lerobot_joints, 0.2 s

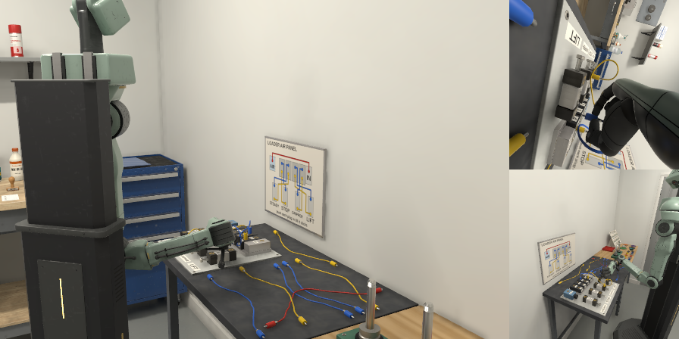R joints 74 -7 113 76 -96 -148, 411 -273 80, 87 -33 -37, 38 92 6, 0, tips 22 43 128, 26 69 130, 8 54 76, -14 51 68. Torso joints 668. Base. Camera -1187 -768 651, 95 24 -19, 25 -97 0
{"j1.pos": 73.9, "j2.pos": -6.7, "j3.pos": 112.9, "j4.pos": 76.1, "j5.pos": -95.6, "j6.pos": -148.4, "grip.pos": 0, "thumb_x.pos": 21.7, "thumb_y.pos": 42.8, "thumb_z.pos": 127.8, "index_x.pos": 26.0, "index_y.pos": 68.8, "index_z.pos": 130.3, "middle_x.pos": 8.2, "middle_y.pos": 53.8, "middle_z.pos": 75.8, "ring_x.pos": -13.6, "ring_y.pos": 51.0, "ring_z.pos": 67.6, "t1.pos": 668.4, "forward.pos": 0.0, "left.pos": 0.0, "turn_left.pos": 0.0}

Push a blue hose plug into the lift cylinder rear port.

{"j1.pos": 73.9, "j2.pos": -6.7, "j3.pos": 112.7, "j4.pos": 76.0, "j5.pos": -95.6, "j6.pos": -148.5, "grip.pos": 0, "thumb_x.pos": 24.1, "thumb_y.pos": 55.5, "thumb_z.pos": 121.4, "index_x.pos": 27.1, "index_y.pos": 57.0, "index_z.pos": 123.6, "middle_x.pos": 8.2, "middle_y.pos": 53.3, "middle_z.pos": 76.1, "ring_x.pos": -13.6, "ring_y.pos": 50.7, "ring_z.pos": 67.9, "t1.pos": 668.4, "forward.pos": 0.1, "left.pos": 0.0, "turn_left.pos": 0.0}
